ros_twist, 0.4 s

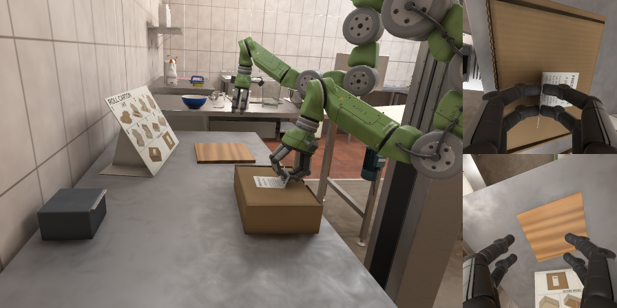R 493 -383 176, 9 0 -100, 0 100 0, 81, tips 18 -48 147, 18 49 147, -18 48 147, -18 -48 147. L 300 106 74, 28 12 -95, 92 23 30, 0, tips 19 9 130, 18 -5 130, -18 -6 131, -18 7 131. Base. Camera 359 892 404, 12 -94 -33, -99 -14 5

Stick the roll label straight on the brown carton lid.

right_twist: {linear: {x: 0.000, y: -0.001, z: 0.000}, angular: {x: 0.00, y: 0.00, z: 0.00}}
right_gripper: {position: 0.081}
right_thumb: {thumb_x: 0.000, thumb_y: 0.000, thumb_z: 0.000}
right_index: {index_x: 0.000, index_y: 0.000, index_z: 0.000}
right_middle: {middle_x: 0.000, middle_y: 0.000, middle_z: 0.000}
right_ring: {ring_x: 0.000, ring_y: 0.000, ring_z: 0.000}
left_twist: {linear: {x: 0.007, y: -0.001, z: -0.005}, angular: {x: -0.26, y: 0.73, z: -0.01}}
left_gripper: {position: 0.014}
left_thumb: {thumb_x: 0.000, thumb_y: 0.022, thumb_z: 0.004}
left_index: {index_x: 0.000, index_y: -0.028, index_z: 0.000}
left_middle: {middle_x: 0.000, middle_y: -0.029, middle_z: 0.001}
left_ring: {ring_x: 0.000, ring_y: 0.026, ring_z: 0.001}
cmd_vel: {linear: {x: 0.000, y: 0.000}, angular: {z: 0.000}}
